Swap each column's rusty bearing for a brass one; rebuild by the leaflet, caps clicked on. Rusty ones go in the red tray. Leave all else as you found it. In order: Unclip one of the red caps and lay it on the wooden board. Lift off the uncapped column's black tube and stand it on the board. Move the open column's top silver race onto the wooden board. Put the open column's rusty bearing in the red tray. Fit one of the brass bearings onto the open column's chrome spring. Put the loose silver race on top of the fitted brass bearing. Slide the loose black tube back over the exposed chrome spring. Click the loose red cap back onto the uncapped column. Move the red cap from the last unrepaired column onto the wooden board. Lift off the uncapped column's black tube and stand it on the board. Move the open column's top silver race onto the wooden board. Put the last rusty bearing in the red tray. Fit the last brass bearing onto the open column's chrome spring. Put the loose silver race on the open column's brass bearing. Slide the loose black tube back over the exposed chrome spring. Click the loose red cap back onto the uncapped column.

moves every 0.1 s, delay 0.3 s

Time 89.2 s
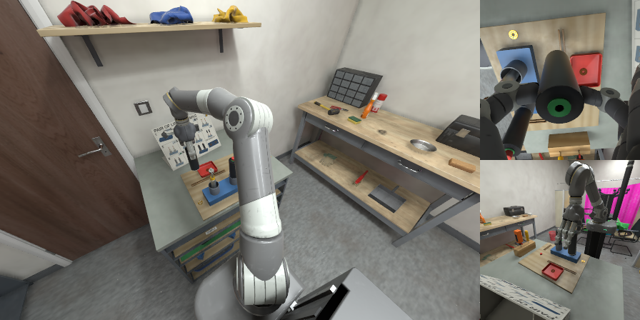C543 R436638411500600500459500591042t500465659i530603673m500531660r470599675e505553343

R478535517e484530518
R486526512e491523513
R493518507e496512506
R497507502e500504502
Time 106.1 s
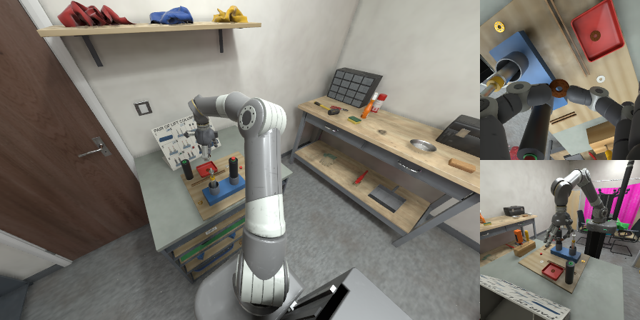C543 R457648419501600497500503600017t500478658i530610669m500518660r470601673e514554345

R490540532502504500500
R491540529502503501500
R494539525502502501500
R496531516502502500500e494527511
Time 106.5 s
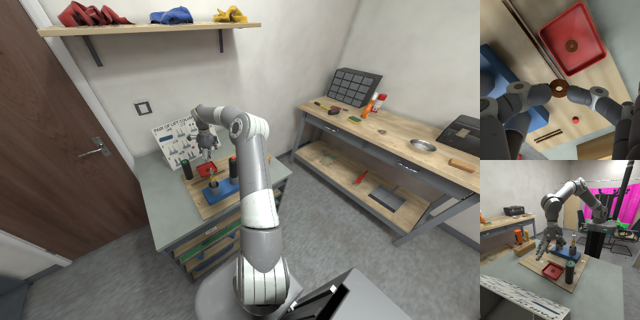C543 R453665435501600498505502600017t500478658i530610669m500518660r470601673e506571358

R497521508
R499509503
hold
R500500500
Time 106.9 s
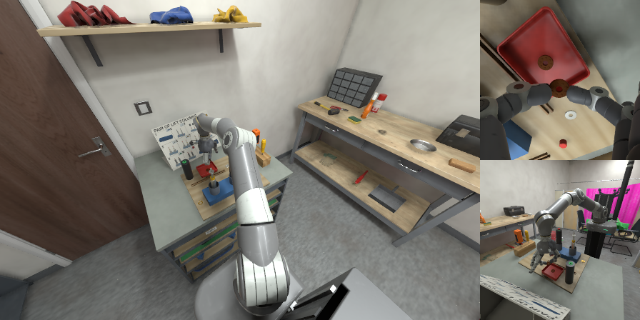C543 R450682445501600498510501600017t500478658i530610669m500518660r470601673e500587365

R500500500
R500500500501500500500
R500504500504500500500t500502499i500502498m500496499r500501499
R500507499507500500500i500504497m500497499r500504498
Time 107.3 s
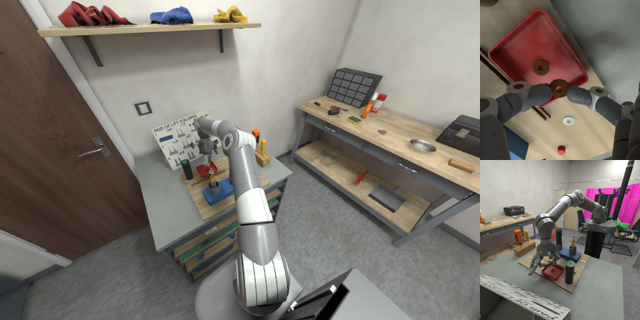C543 R449685446500600500510500600017t500478658i530610669m500518660r470601673e500589366

R501510499509500499500i500505496r500506497
R501512499509500499500i500507495r500507496
R500512499507500500500i500507494r500506496
R499511499i500507494m500498499r500505497
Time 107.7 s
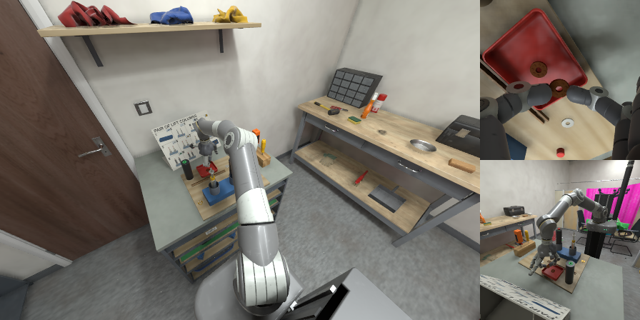C543 R449687446501600505510495599017t500478658i530608670m500518661r470602673e502586365

R500510499501500500500i500506495r500504497
R500508500i500507495r500503498
R500504500t500501499r500503498
Ri500506495
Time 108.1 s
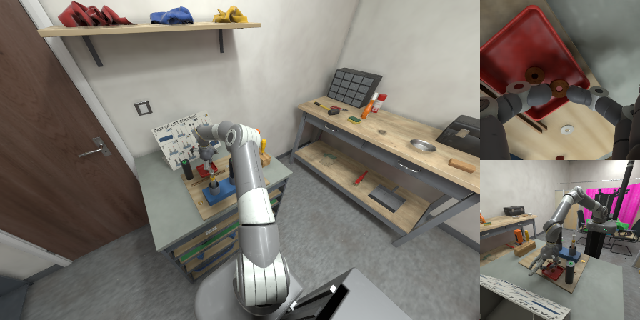C543 R449692446501599515510485598017t500478658i530611668m500518661r470610668e503583364

hold
hold
R500499500i500503498m500499500
R500496500t500500501i500502499m500499500
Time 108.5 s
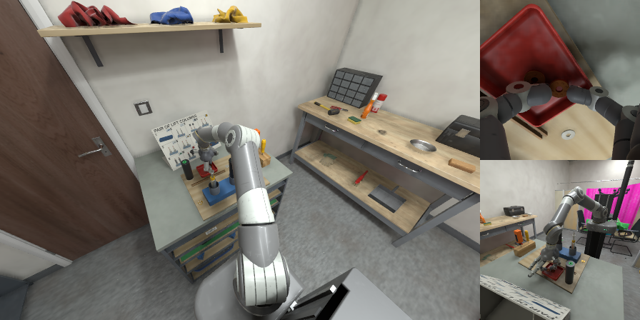C543 R450694446501599515510485598017t500478658i530616664m500518661r470614666e503584364

R500490500t500498500m500502500
R499482499t500497500m500503500
R498470497t500497500i500503497m500505500r500503498
R495460494499500500500i500507494r500506495
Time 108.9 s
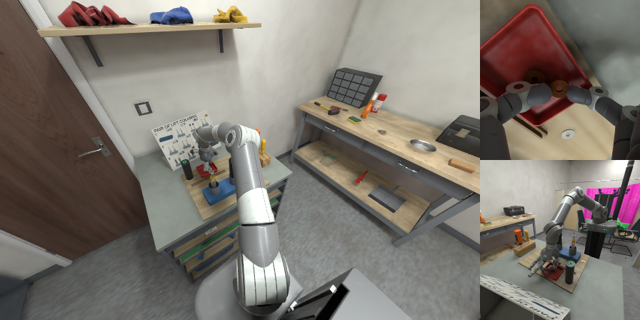C543 R450693446501599515510485598017t500478658i530616664m500518661r470614665e503584364

R491453490498500500500i500509493m500502499r500507494e500480489
R487452485498500500500i500509492r500507494
R485454481498500500500i500507494
R482455477497500500500i500504496
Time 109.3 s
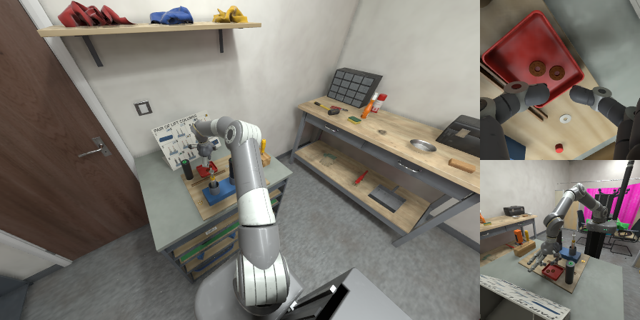C543 R448681445501599515510485598024t500475658i530614666m500522661r470617663e503577361

R481457474r500502499
R480459471498500499500
R480463467497500499500i500501499e495481483
R479467464497500500500e497482483
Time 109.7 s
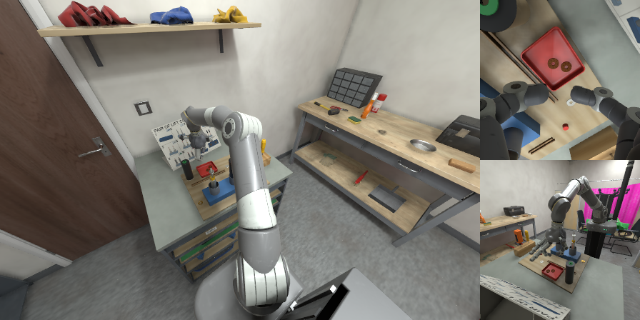C543 R442660436501599513510487599025t500474658i530624658m500523660r470623658e502566354

R481472462r500502498e497481480
R482478457498500500500e498481479
R486490452497497500500e503481480
R492503451497493499500
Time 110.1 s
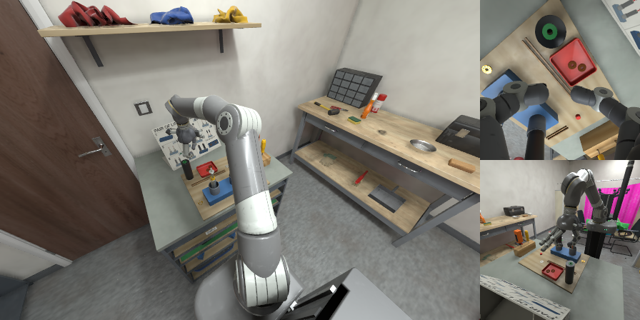C543 R433643422501599510510490599025t500474658i530624657m500523660r470623659e500556345

R501517455497490499500
R508529460498489500500
R515537466498489500500
R518541472497489500500e513498500
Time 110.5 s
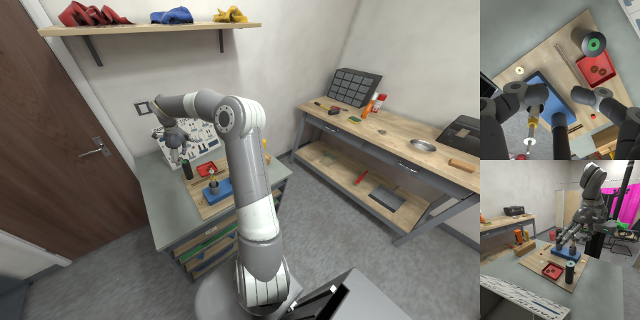C543 R427638402501600508505492600025t500474658i530624657m500523660r470623659e501547336

R519544477497489500500e513503506
R520546480497489500500e511506509
R520546483498489500500e508508512
R519546486498489500500e506511515
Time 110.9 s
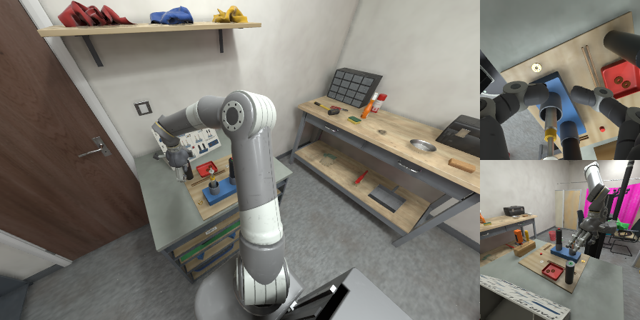C543 R432654386500600505487495599025t500474658i530624657m500523660r470623659e506544332

R517547489498490500500e504514518
R514544492499491500500e501516518
R508534495499493500500
R504523498499495500500
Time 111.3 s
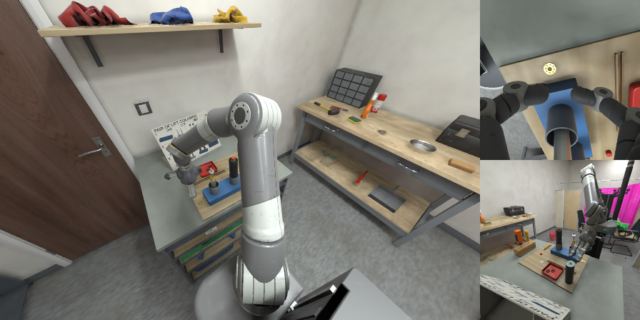C543 R441675378500600502470499595025t500474658i530624657m500523660r470623659e510547337

R501511500
hold
hold
hold
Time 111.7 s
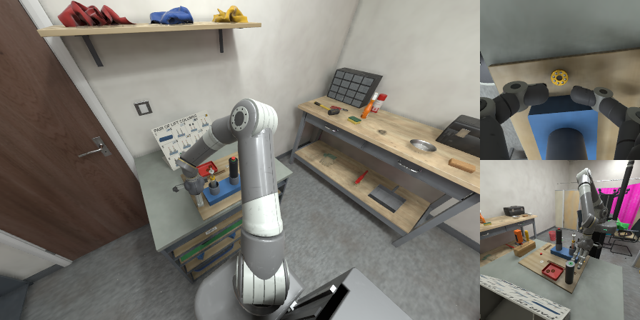C543 R445690376500600499459501591025t500474658i530624657m500523660r470623659e510554344

hold
R499508500
R499516500
R499516500
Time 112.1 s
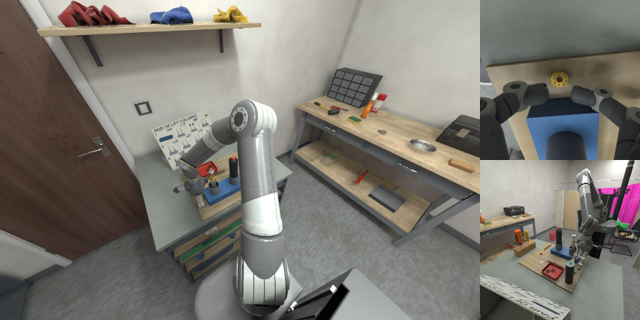C543 R445691376500600500459501591025t500474658i530624657m500523660r470623659e510554345

R500511500
R500505500
R500501500
hold
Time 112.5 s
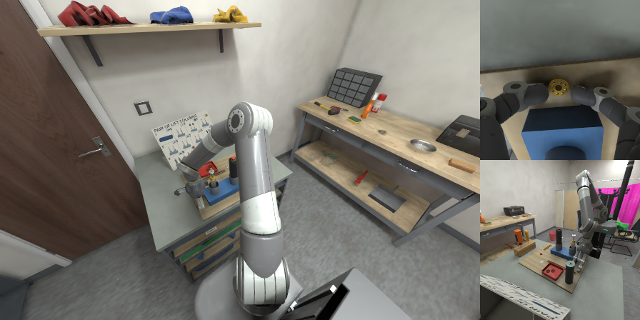C543 R445697376500600499459501591025t500474658i530624657m500523660r470623659e507557347

hold
Rt500504500m500496500r500502498
Rt500505500m500495500
Rt500505500m500495500
Rt500504500m500495500r500502498
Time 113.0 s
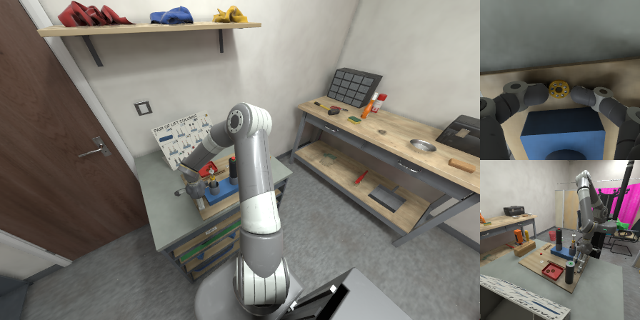C543 R445698376500600500459500591025t500474658i530624657m500523660r470623659e507557348

Rt500500499i500499501m500498499
Rt500501498i500494505m500495497r500498501
Ri500493506r500495504
Rt500504498i500492506m500494498r500494505
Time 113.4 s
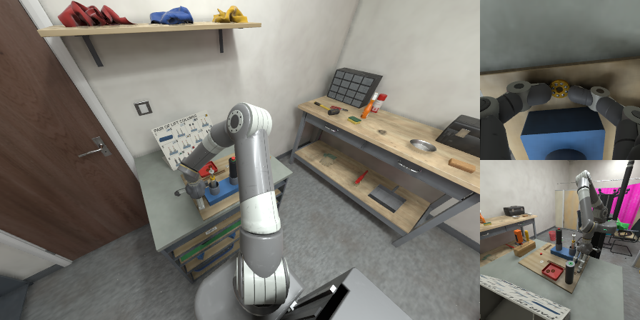C543 R445697376500600500459500591018t500478659i530624657m500520661r470622659e507557348

R500499500i500492506m500495498r500496503
R500496499i500492506r500496503
R501491499i500492505r500496503
R502483498i500492505r500496503
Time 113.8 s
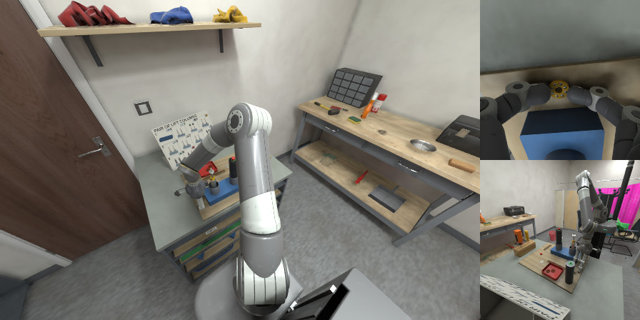C543 R445697376500600500459500591018t500477658i530617663m500519660r470616665e507557347

R504475496500499500500i500492505e511486487
R510467490i500493504r500499501e517479479
R515460485e519473470
R516455484e518471463
